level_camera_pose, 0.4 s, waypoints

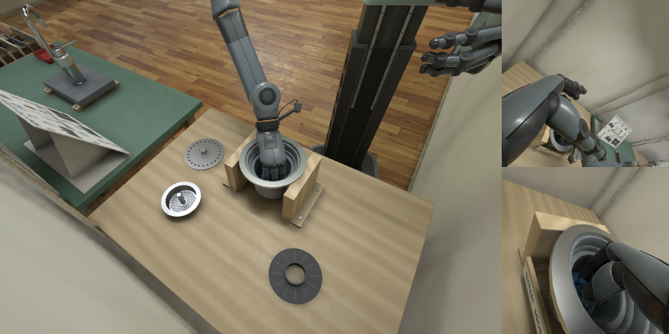R 34 598 427, 1 100 -5, 7 -5 -100, 6, tips 17 33 123, 24 56 124, 6 55 124, -13 54 121. L 280 193 412, -92 8 38, 35 -26 90, 96, tips 17 13 122, 29 -106 124, 6 -107 125, -18 -107 121. Camera 1434, -6 80 60, 100 7 0
R509650357501600495507495400006t500500500i500500500m500500500r500500500 L570548353408508538535474590096t500500500i500500500m500500500r500500500

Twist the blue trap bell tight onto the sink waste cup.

R508650355498600496459495409000t503527489i499486494m500493496r500497499
